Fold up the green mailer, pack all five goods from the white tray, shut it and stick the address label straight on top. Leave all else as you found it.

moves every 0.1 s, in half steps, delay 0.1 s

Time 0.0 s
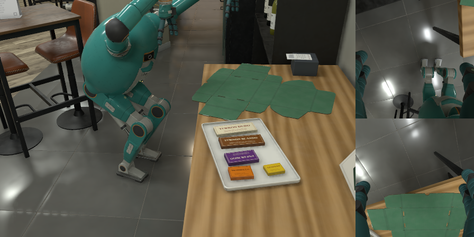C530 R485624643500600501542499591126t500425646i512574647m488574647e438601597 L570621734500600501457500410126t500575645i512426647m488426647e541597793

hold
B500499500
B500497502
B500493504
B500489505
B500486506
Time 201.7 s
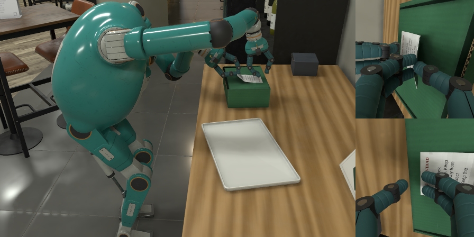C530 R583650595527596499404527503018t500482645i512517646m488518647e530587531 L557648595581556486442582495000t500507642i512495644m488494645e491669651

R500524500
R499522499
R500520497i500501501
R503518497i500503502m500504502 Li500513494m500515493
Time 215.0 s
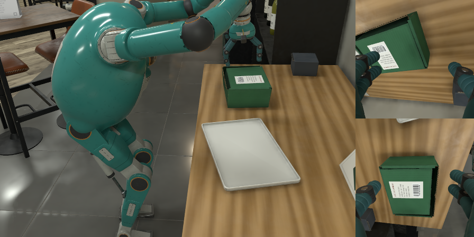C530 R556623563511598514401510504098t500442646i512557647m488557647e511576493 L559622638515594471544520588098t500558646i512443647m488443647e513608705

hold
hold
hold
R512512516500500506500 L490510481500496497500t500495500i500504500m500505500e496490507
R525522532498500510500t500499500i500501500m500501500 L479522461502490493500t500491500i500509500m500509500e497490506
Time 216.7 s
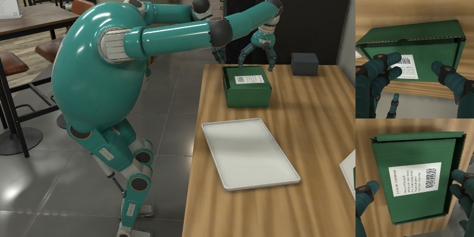C530 R575639586482598509402482501103t500439646i512560647m488560647e530587532 L543638609539590480525511596038t500530646i512475647m488475647e521611691

R518534524498500507500 L474540450502492493500t500494500i500506500m500506500e518506447
R510542513 L477552447500494494500t500494500i500506500m500506500
R503550503 L485576456500498497500t500494500
R499550501500500500500 L495586472t500494500i500506500m500506500
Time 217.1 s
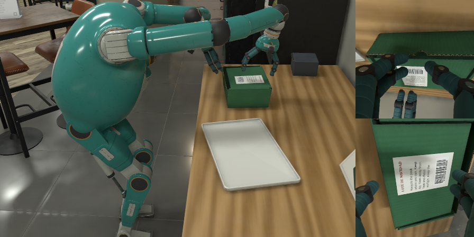C530 R579647592476597508403476501104t500438646i512560647m488560647e531592546 L538647599545588483520509598021t500522646i512484647m488484647e525613679

R493532501 L504558487t500494500
R487510501 L511520497t500494500
R484500498 L516502499t500497499i500503499m500503499
R483500500 L516500499t500494498i500505498m500505498
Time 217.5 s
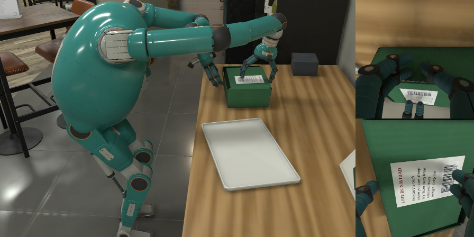C530 R577653592476597508403476501104t500438646i512560647m488560647e531596544 L538659595545588483520508598008t500514646i512489647m488490647e524620677

R484500501e499492482 L518500502t500498500i500500499m500500499
R484502501 L521498502i500499500m500499500
R489500500t500507501
hold
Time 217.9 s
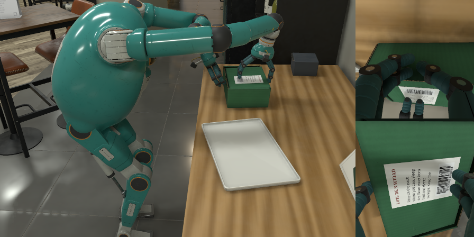C530 R574653592477597508403476501110t500433644i512560647m488560647e531594540 L541659595544588483520509598004t500511645i512491646m488490646e524619677

Rt500509502 L507500502m500500501
Rt500510502
Rt500511502
R496502501t500512502
Rt500513502 L506500503
R506500500t500513502 L497500503
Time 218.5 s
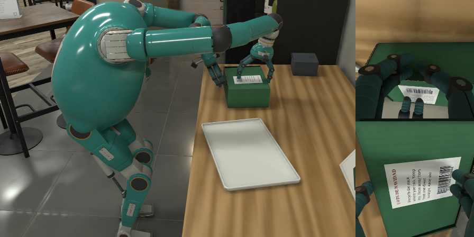C530 R574653592477597508403476501109t500434644i512560647m488560647e531594539 L541659594544588483521509597004t500511646i512491646m488490646e524619677

R516500502t500514502 L486500503
R521500502 L479500501
R520494500t500506501 L476492501t500504500i500495500m500496500
R513472499t500497500 L483456505t500509500i500490501m500491500
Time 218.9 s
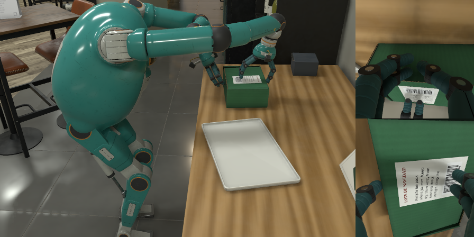C530 R577653592476597508403476501097t500446646i512560647m488560647e531595544 L539659595545588483520509598004t500511646i512491646m488490647e524620677

R507448499t500492500i500501500m500502500 L496418513t500503500i500496501m500497500
R500438494500500497500t500491499 L511418531499504504500t500509500i500491500m500491500
R492444486500500494500t500491499i500504500m500504500 L522438548500508508500t500503500i500497500m500497500
R482454470502502490500e497462425 L530454560500512511500t500511500i500489500m500489500
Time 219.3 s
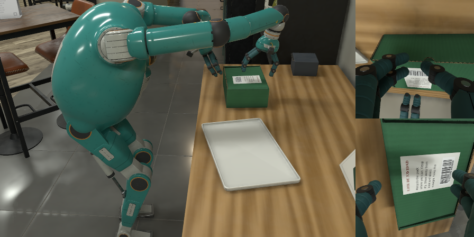C530 R579644592477597508403476501103t500441646i512561647m488561647e531591545 L538645598544588482521509597017t500518646i512484647m488484647e525613679

R472464457503502486500t500496500e489466397 L533460563498514513500t500502500i500497500m500497500
R467468451503502483500t500496500i500503500m500503500 L533464566497514511500t500509500i500490500m500490500
R465468450503502483500i500503500m500503500 L533464566497512511500t500502500i500497500m500497500
R467468451503502483500t500496500i500504500m500504500 L533464566497512511500t500510500i500490500m500490500
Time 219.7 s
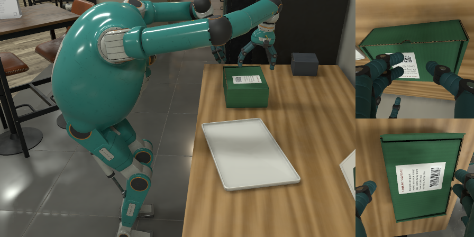C530 R573636584487599509401487502113t500434646i512565647m488565647e528584526 L544636612534591478529512595033t500525646i512476647m488476647e520607695

R467470451503502483500t500497500i500503500m500503500 L534466567498514513500t500503500i500498500m500498500
R465470450504502485500t500496500i500504500m500504500 L536466566498514513500t500510500i500490500m500490500
R465470450504500485500t500497500i500503500 L534464564498514513500t500502500i500497500m500497500
R467468451503500483500t500496500i500504500m500504500 L533464566500514511500t500510499i500490499m500490499
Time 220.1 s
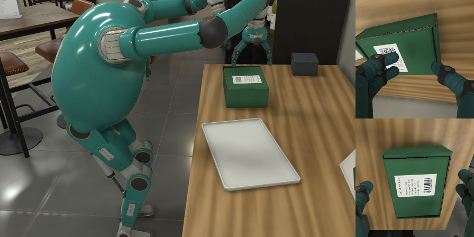C530 R566629573500599512400500504123t500429646i512570647m488570647e521580507 L551629626524593473537517591047t500533646i512469647m488469647e514604705

R470470454502502484500t500497500i500503500e456480440 L532468561498512510500t500516499i500484499m500484499
R481482471e469484463 L519480537t500523500i500477500m500477500
Lt500527500i500473500m500478500
R500500500 L501500501t500524501i500475500m500475500
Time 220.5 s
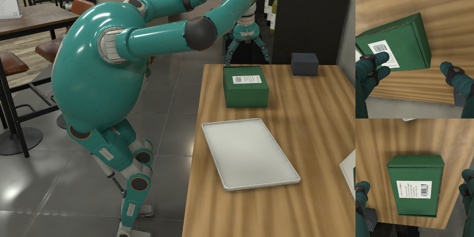C530 R560623564511598514401511505126t500425646i512574647m488574647e513576495 L557622637515594470543521588081t500550646i512452647m488452647e511601709

Lt500517499
Lt500507499i500491499
Lt500503499m500496499
Li500499500
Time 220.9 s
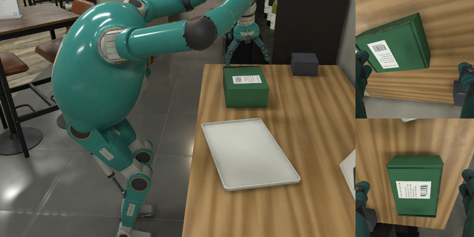C530 R560623564510599514401510504126t500425646i512574647m488574647e513576495 L557622638515594470543521588126t500574646i512427647m488427647e511600709

R501498501 Lm500499500
hold
hold
hold
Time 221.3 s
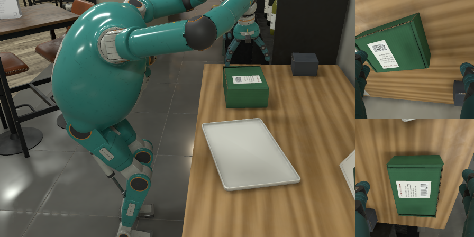C530 R560623564510599514401510504126t500425646i512574647m488574647e513576495 L557622637515594471543521588126t500575645i512426647m488426647e511600709

hold
hold
hold
hold
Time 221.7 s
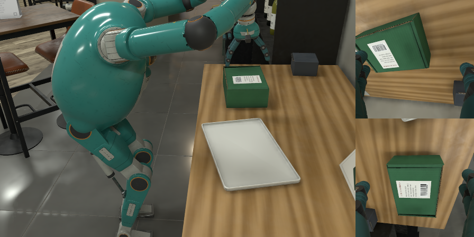C530 R560623564510599514401510504126t500425646i512574647m488574647e513576495 L557622637515594470543521588126t500575645i512426647m488426647e511600709

hold
hold
hold
hold
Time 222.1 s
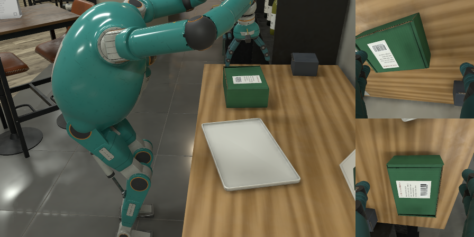C530 R560623564510599514401510504126t500425646i512574647m488574647e513576495 L557622637515594470543521588126t500575645i512426647m488426647e511600709

done
